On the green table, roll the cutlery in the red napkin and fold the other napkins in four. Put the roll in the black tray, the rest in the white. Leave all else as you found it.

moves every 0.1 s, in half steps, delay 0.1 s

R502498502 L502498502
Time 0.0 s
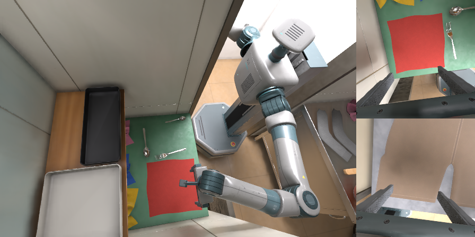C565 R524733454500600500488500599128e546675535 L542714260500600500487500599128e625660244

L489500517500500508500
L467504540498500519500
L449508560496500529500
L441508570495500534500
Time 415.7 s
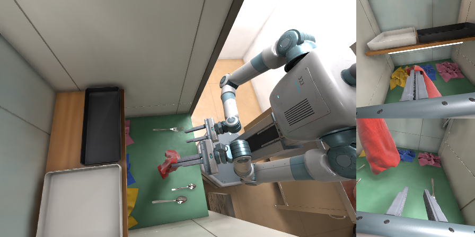C565 R538737327416553490488500599046e609723414 L513681279410541488487500599002e620724274

hold
hold
hold
hold
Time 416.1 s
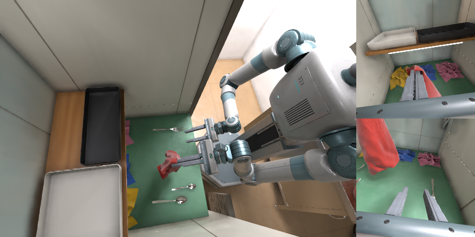C565 R538737327416553490488500599046e609723414 L513682279410541488487500599002e620724274

hold
hold
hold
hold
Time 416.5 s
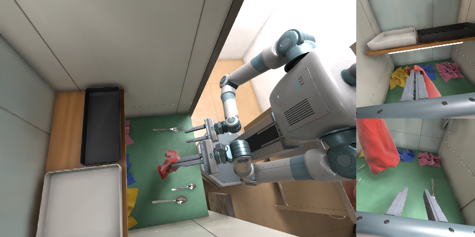C565 R538737327416553490488500599046e609723414 L513682279410541488487500599002e620724274

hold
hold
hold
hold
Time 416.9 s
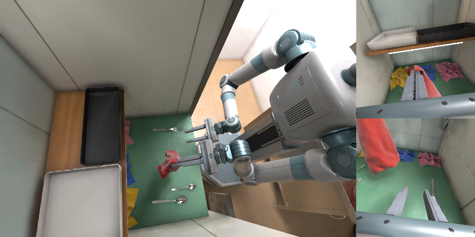C565 R538737327416553490488500599046e609723414 L513681279410541488487500599002e620724274

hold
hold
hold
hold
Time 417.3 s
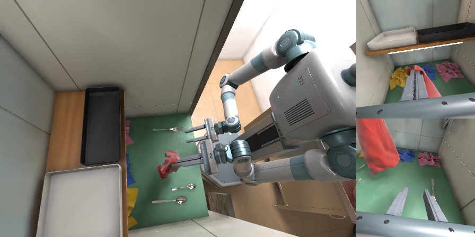C565 R538737327416553490488500599046e609723414 L513681279410541488487500599002e620724274

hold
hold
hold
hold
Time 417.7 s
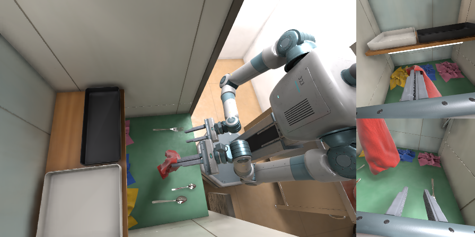C565 R538737327416553490488500599046e609723414 L513681279410541488487500599002e620724274

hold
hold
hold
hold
